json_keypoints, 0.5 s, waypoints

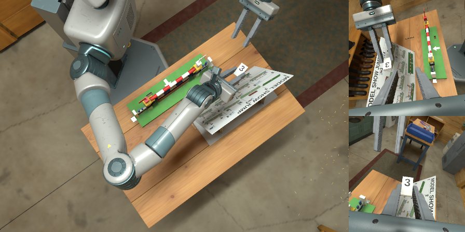R 606 -69 1168, 44 68 -59, 89 -40 21, 29. L 573 48 1205, -11 -65 -75, -85 45 -26, 46. Base. Camera 474 -460 2292, -4 14 -99, 95 32 1
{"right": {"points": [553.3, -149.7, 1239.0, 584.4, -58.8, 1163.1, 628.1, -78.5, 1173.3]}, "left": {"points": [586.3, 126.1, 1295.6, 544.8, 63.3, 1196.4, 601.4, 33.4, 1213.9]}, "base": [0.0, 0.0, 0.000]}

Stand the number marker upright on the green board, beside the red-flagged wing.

{"right": {"points": [489.3, -103.8, 1222.7, 542.7, -19.3, 1155.5, 559.8, -28.2, 1160.8]}, "left": {"points": [585.3, 126.4, 1295.1, 544.0, 63.6, 1195.9, 600.5, 33.6, 1213.5]}, "base": [-0.1, -0.2, 0.000]}
